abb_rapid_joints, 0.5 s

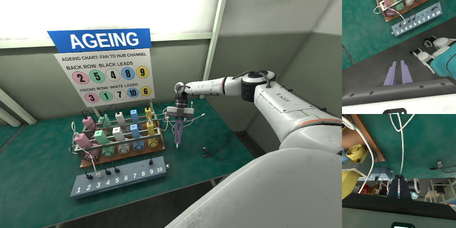R joints 84 45 -107 70 -49 91 -124, 407 -244 87, -53 42 -74, -62 -78 0, 7. L joints 118 67 -84 120 117 -111 25, 330 291 340, 0 0 -100, -56 -83 0, 14. Torso joints 391. Base. Head -31 42. Camera 142 -44 566, 63 -39 -67, -52 -85 0
T_ROB_R: MoveAbsJ [84.4,45.4,-107.5,69.6,-49.2,91.0,-124.5], vmax, fine, tool0;
T_ROB_R: g_MoveTo 6.8;
T_ROB_L: MoveAbsJ [118.3,67.3,-84.1,120.4,117.0,-111.0,25.0], vmax, fine, tool0;
T_ROB_L: g_MoveTo 14.4;
Set_torso [390.7];
Set_base [0.0,0.0,0.0];
Set_head [-31.3,42.1];

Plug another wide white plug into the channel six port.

T_ROB_R: MoveAbsJ [98.7,48.3,-107.4,107.2,-69.7,84.2,-112.2], vmax, fine, tool0;
T_ROB_R: g_MoveTo 0.0;
T_ROB_L: MoveAbsJ [118.3,67.2,-84.2,120.4,117.0,-111.0,25.1], vmax, fine, tool0;
Set_base [-0.2,0.0,0.0];
